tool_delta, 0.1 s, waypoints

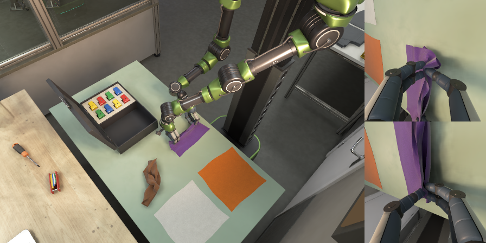R 108 1202 791, 34 87 -37, -62 50 60, 0, tips 0 -8 144, 12 8 145, -12 8 145. L -9 1202 665, 34 87 -37, -62 50 60, 0, tips 0 8 144, 12 -8 146, -12 -8 146. Base. Camera 2084, 2 83 55, 100 -3 0

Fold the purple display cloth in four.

R501499500498500500505t500495501i500505501m500505501 L501500501500500500503t500504500i500496500m500496500 B500500500
